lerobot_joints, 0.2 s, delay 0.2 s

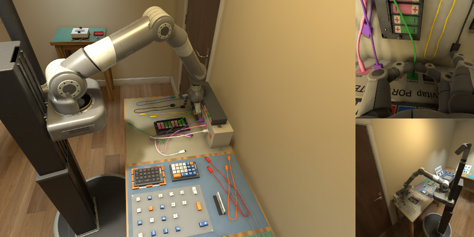R joints -7 62 9 83 -28 40 -68, 682 128 866, 6 -3 -100, 13 99 -2, 0, tips 0 -12 160, 30 96 176, 0 8 162, -30 106 172. Torso joints 900. Base. Camera 149 -727 1716, 33 66 -68, 92 -39 7
{"j1.pos": -6.5, "j2.pos": 61.9, "j3.pos": 8.8, "j4.pos": 82.5, "j5.pos": -28.1, "j6.pos": 39.5, "j7.pos": -67.7, "grip.pos": 0, "thumb_x.pos": 0.0, "thumb_y.pos": -11.9, "thumb_z.pos": 159.8, "index_x.pos": 30.3, "index_y.pos": 95.9, "index_z.pos": 176.2, "middle_x.pos": 0.0, "middle_y.pos": 8.0, "middle_z.pos": 161.8, "ring_x.pos": -30.3, "ring_y.pos": 105.6, "ring_z.pos": 171.9, "t1.pos": 900.4, "forward.pos": 0.0, "left.pos": 0.0, "turn_left.pos": 0.0}

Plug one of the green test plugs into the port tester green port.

{"j1.pos": -6.6, "j2.pos": 59.8, "j3.pos": 8.9, "j4.pos": 84.9, "j5.pos": -28.0, "j6.pos": 39.1, "j7.pos": -67.1, "grip.pos": 5, "thumb_x.pos": 0.0, "thumb_y.pos": -17.3, "thumb_z.pos": 157.9, "index_x.pos": 30.3, "index_y.pos": 123.8, "index_z.pos": 158.1, "middle_x.pos": 0.0, "middle_y.pos": 15.6, "middle_z.pos": 159.8, "ring_x.pos": -30.3, "ring_y.pos": 119.7, "ring_z.pos": 161.2, "t1.pos": 900.6, "forward.pos": 0.6, "left.pos": 0.0, "turn_left.pos": -0.1}
